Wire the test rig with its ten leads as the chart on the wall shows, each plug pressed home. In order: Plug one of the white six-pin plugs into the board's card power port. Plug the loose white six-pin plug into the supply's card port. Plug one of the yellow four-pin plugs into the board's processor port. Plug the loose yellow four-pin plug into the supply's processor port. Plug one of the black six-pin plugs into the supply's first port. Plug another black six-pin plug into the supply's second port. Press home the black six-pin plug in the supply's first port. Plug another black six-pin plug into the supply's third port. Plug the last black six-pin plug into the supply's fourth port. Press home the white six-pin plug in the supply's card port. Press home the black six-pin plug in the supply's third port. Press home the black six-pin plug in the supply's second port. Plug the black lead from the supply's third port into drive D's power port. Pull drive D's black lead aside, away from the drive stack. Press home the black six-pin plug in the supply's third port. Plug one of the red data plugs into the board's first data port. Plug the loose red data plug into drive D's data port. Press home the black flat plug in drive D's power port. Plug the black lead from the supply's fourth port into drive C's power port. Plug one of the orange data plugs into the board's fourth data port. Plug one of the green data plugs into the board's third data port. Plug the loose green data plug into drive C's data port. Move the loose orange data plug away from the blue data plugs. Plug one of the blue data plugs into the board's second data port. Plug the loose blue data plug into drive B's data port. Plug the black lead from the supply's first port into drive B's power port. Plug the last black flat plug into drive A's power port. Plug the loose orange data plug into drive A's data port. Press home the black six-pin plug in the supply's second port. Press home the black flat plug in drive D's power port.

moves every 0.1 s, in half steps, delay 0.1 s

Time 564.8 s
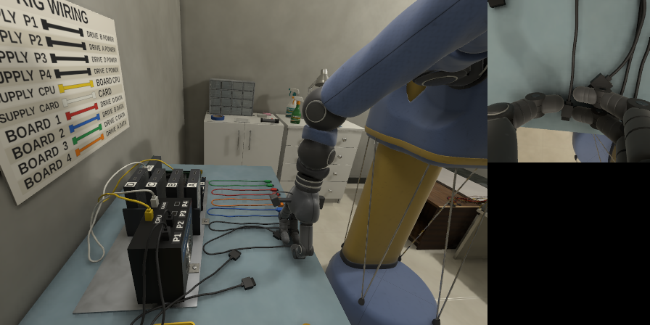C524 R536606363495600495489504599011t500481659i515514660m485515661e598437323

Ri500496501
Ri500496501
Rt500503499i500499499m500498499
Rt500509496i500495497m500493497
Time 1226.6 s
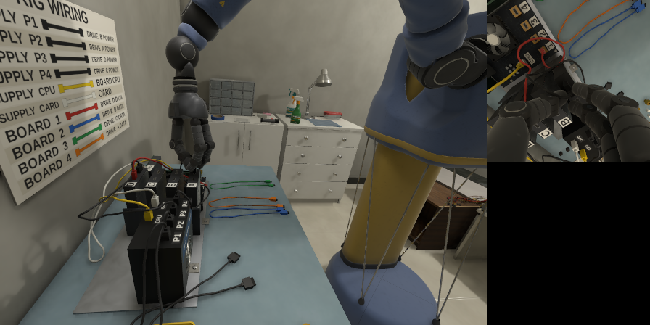C524 R466560388509598483586484452001t500488677i515515678m485509679e548404393

Rt500506499m500495499
Rt500503498i500497499
Rt500507497i500493498m500494497
Rt500509496i500491498m500492496
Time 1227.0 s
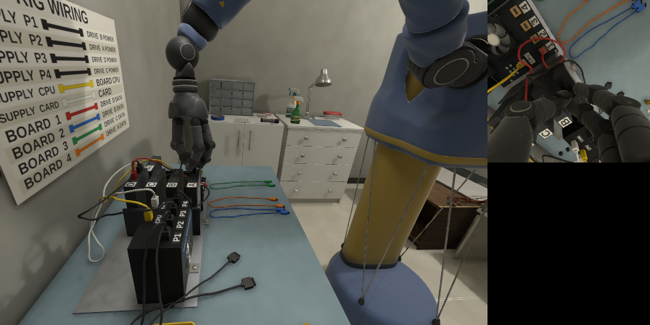C524 R466561388509598483586484452000t500492677i515516678m485505679e548404393

Ri500491497m500492496
R500498503t500510495m500492496
R499500501
hold
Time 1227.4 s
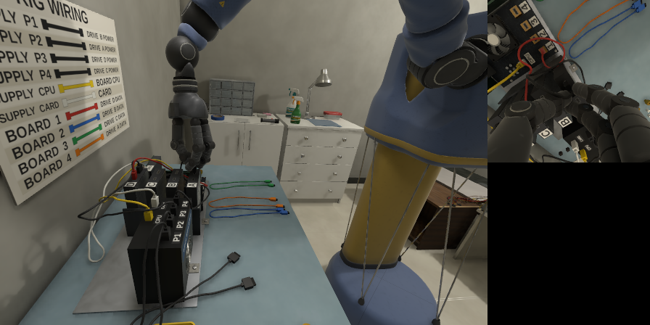C524 R466561388509598483586484452000t500493676i515514678m485504678e548404393

R501502501t500511495i500491497m500491496
R501502501t500512494i500489496m500490495
Rt500513494m500489495
R501500501499500501500
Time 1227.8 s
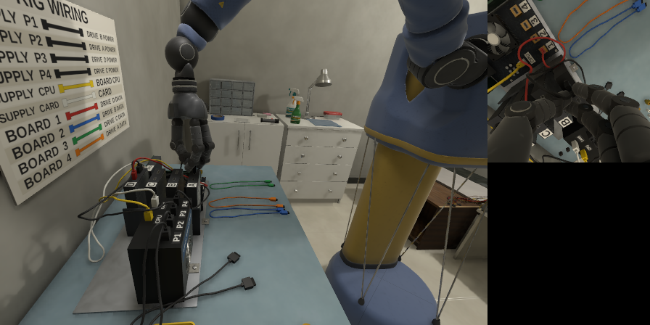C524 R466561387509598483586483452000t500494676i515514678m485504678e548405393

hold
Rt500512494
hold
hold
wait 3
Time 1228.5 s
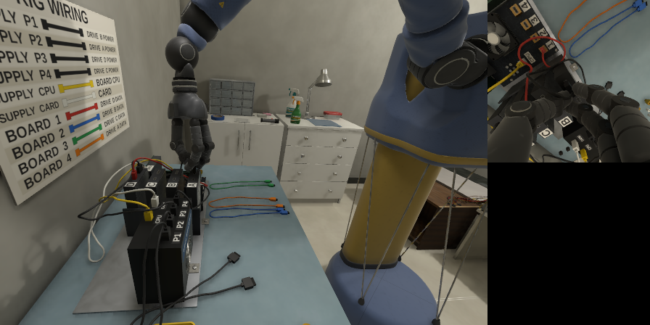C524 R466561387509598483586484452000t500494676i515514678m485504678e548405393

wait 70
Rt500509496i500491497m500492497
Rt500507497i500493498m500494498
R501502501t500505498i500495499m500495498
Rt500504498i500496499m500496498
R501504504t500503499
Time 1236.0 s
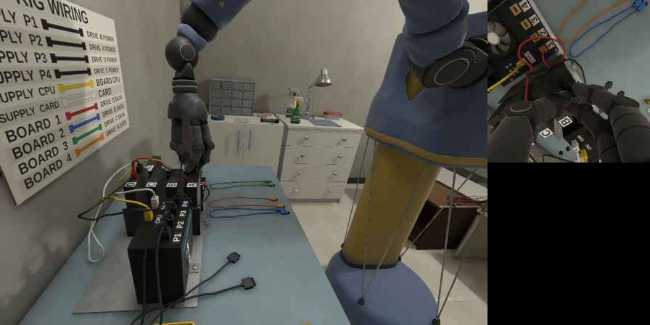C524 R466561387509598483586484452000t500493676i515515678m485504678e548405393

Rt500503499i500496499m500497499
R503498503t500502499i500497499
hold
Rm500498499
hold
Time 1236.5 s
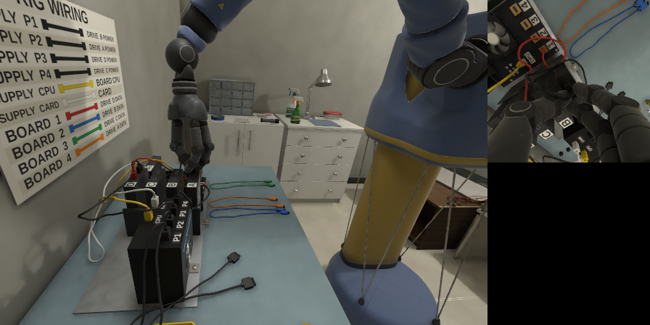C524 R466562388509598483586484452000t500492677i515515679m485504678e547405393

Rt500503499m500497499
Rt500507497i500493498m500494497
Rt500512494i500490496m500490495
Rt500514494i500488496m500489495
hold
Rt500513494
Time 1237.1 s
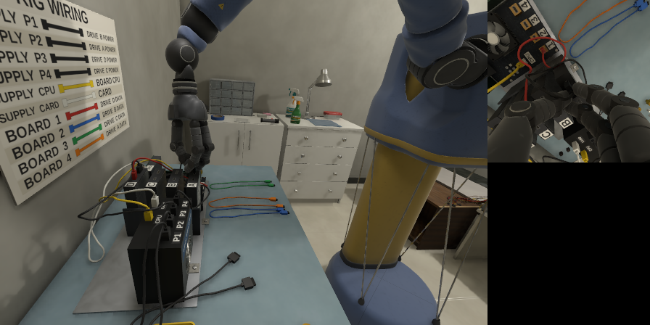C524 R466562387509598483586484452000t500494676i515514678m485503678e547405393

Ri500488495
hold
R501492501
R501484501
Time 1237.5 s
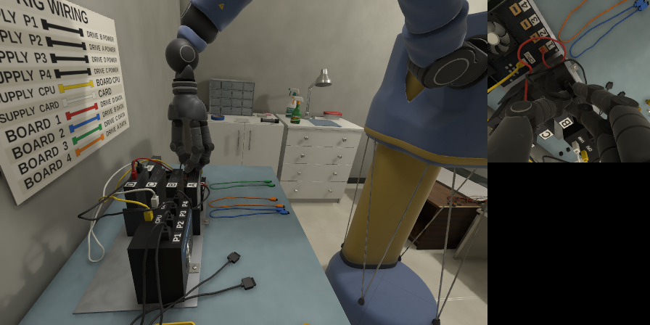C524 R466562387509598483586484452000t500494676i515514678m485503678e547405393

R500470500
R497460500
R489454494t500511495i500490496m500491496
R478456488t500507497i500493498m500494498
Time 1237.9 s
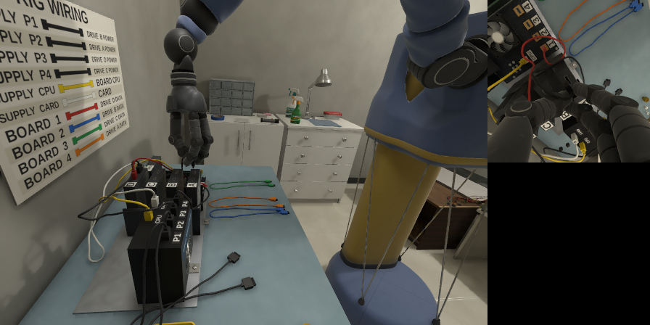C524 R465555387509598483586484452000t500494676i515514678m485503678e549402393

R461472483501500499500t500506498i500494498m500495498
R451490478
R454508481
R463518488500500500500t500507497
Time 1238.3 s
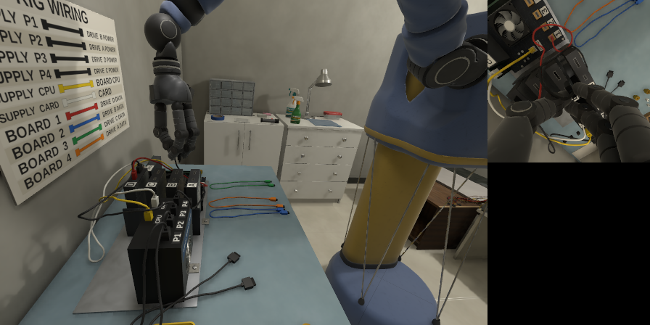C524 R456551382510598483586483452000t500493677i515515679m485504678e547403396

R479526495i500493497m500494497
R491528503
R499516504
hold
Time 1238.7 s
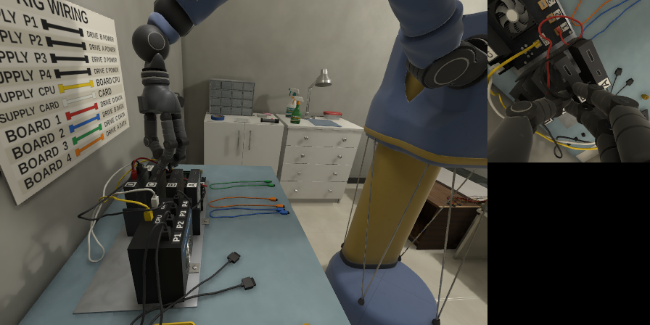C524 R451558381510598484586483452000t500493677i515515679m485504678e542410397

hold
hold
hold
hold
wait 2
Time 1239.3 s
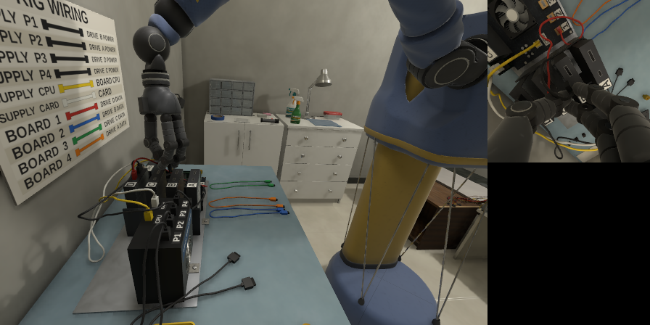C524 R451558381510598484586483452000t500493677i515515679m485504678e542410397

hold
hold
hold
hold
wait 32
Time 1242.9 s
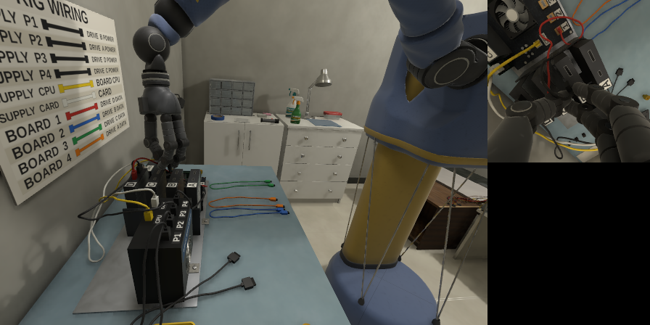C524 R451558381510598484586483452000t500493677i515515679m485504678e542410397

hold
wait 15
R494502506503500503500
R487508510501500504500
R484506510
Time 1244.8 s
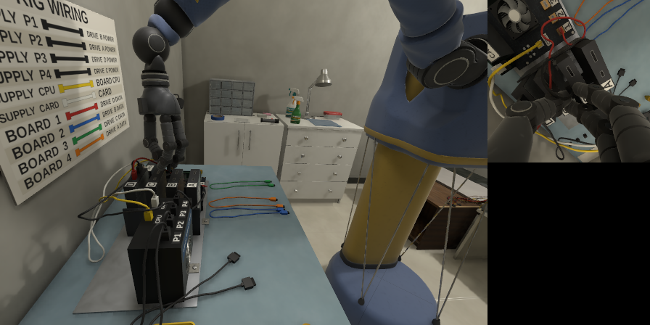C524 R450558382508598485586485451000t500493677i515515679m485504678e542411396

R483500511500500503500
R481496510
R483496508
R483496508
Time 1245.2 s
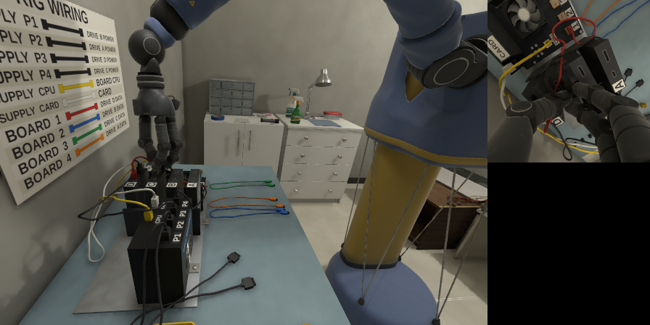C524 R446559384507599485586486451000t500493677i515515679m485504678e540413397

R483496508
R489496508
R493496507
hold
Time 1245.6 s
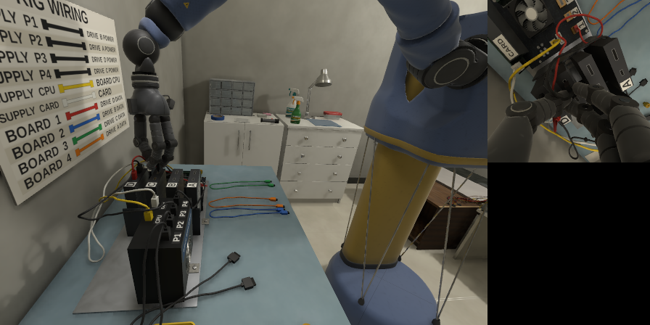C524 R442559385507599485586486451000t500493677i515515679m485504678e538415399

hold
hold
hold
hold
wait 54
